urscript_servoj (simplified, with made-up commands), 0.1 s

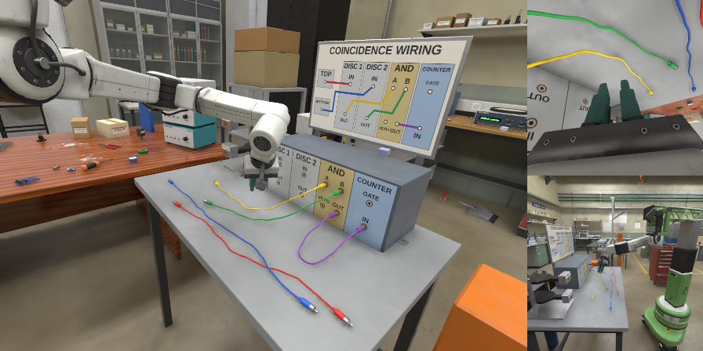R joints -23 80 99 100 -52 -100 -121, 810 -128 112, 38 36 -85, -69 72 0, 20. Torso joints 505. Base. Camera 186 -531 457, 79 48 -39, 54 -84 5
servoj([-0.4099, 1.4040, 1.7246, 1.7480, -0.9103, -1.7391, -2.1123])
rq_move(201)
set_torso([0.505])
set_base([0.000, 0.000, 0.0000])

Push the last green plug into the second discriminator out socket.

servoj([-0.4539, 1.3836, 1.7369, 1.7299, -0.9285, -1.7812, -2.2129])
set_torso([0.506])
set_base([0.000, 0.000, -0.0002])
